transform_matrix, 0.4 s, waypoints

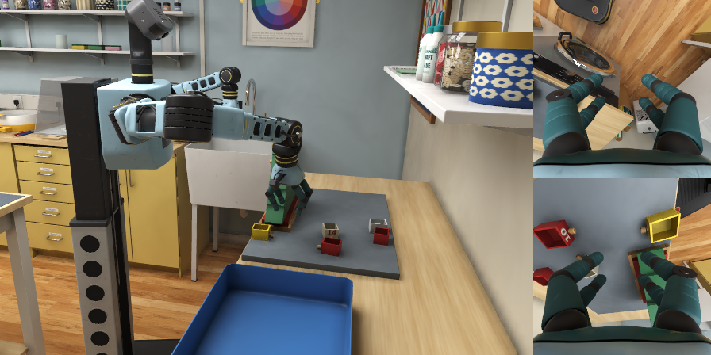R 471 -205 998, 12 21 -97, -86 52 1, 48, tips 18 -32 131, 19 32 131, -19 32 131, -19 -32 131. L 303 399 1081, -1 0 -100, -30 95 0, 50, tips 19 33 131, 19 -33 131, -19 -33 131, -19 33 131. Base. Camera 313 -1292 1417, 8 95 -30, 100 -8 2
right matrix: -0.504 -0.855 0.120 0.471 -0.828 0.518 0.213 -0.205 -0.244 0.008 -0.970 0.998; gripper: 0.048; thumb: 0.018 -0.032 0.131; index: 0.019 0.032 0.131; middle: -0.019 0.032 0.131; ring: -0.019 -0.032 0.131
left matrix: -0.955 -0.298 -0.006 0.303 -0.298 0.955 0.002 0.399 0.005 0.004 -1.000 1.081; gripper: 0.050; thumb: 0.019 0.033 0.131; index: 0.019 -0.033 0.131; middle: -0.019 -0.033 0.131; ring: -0.019 0.033 0.131
base: 0.000 0.000 0.000

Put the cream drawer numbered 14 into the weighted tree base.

right matrix: -0.083 -0.996 0.018 0.588 -0.970 0.085 0.227 -0.224 -0.228 0.002 -0.974 0.964
left matrix: -0.955 -0.298 -0.007 0.303 -0.298 0.955 0.002 0.399 0.006 0.004 -1.000 1.081; gripper: 0.049
